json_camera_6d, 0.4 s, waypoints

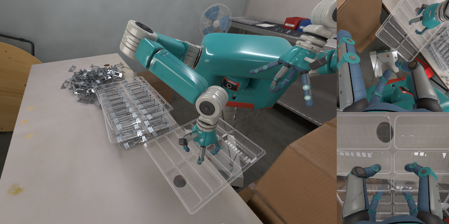R 111 138 547, -2 77 64, 19 -62 76, 67, tips 0 -42 123, 41 0 123, 0 39 123, -39 0 123. L 337 -73 491, -29 78 55, -82 10 -56, 17, tips 0 16 123, 96 0 109, 0 -15 123, -95 0 110. Camera 526, 3 -77 -63
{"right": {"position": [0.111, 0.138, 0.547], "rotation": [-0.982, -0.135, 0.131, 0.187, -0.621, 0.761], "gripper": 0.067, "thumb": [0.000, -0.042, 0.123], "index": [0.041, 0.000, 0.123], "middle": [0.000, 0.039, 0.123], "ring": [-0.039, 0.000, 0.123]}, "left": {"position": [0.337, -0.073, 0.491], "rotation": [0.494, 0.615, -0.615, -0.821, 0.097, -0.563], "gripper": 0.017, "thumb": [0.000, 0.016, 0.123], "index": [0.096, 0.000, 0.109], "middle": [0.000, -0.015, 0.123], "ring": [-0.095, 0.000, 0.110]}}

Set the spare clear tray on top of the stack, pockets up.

{"right": {"position": [0.072, 0.062, 0.533], "rotation": [-0.998, -0.059, 0.039, 0.067, -0.633, 0.771], "gripper": 0.052, "thumb": [0.000, -0.033, 0.122], "index": [0.027, 0.000, 0.120], "middle": [0.000, 0.025, 0.120], "ring": [-0.025, 0.000, 0.120]}, "left": {"position": [0.337, -0.073, 0.491], "rotation": [0.494, 0.615, -0.615, -0.821, 0.097, -0.563], "gripper": 0.017, "thumb": [0.000, 0.016, 0.123], "index": [0.096, 0.000, 0.109], "middle": [0.000, -0.016, 0.123], "ring": [-0.096, 0.000, 0.108]}}
